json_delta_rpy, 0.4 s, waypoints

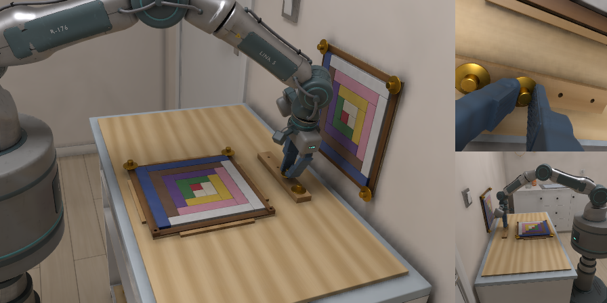R 718 -146 855, 0 24 -97, 0 97 24, 14. Base. Camera 172 -997 1446, 35 80 -49, 93 -37 6

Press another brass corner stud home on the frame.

{"arm": {"position": {"x": -62.0, "y": -81.3, "z": 14.1}, "rotation": {"roll": 1.0, "pitch": -0.1, "yaw": 0.0}, "grip": 0.10}, "base": {"forward": 0.1, "left": -0.1, "turn_left": 0.0}}
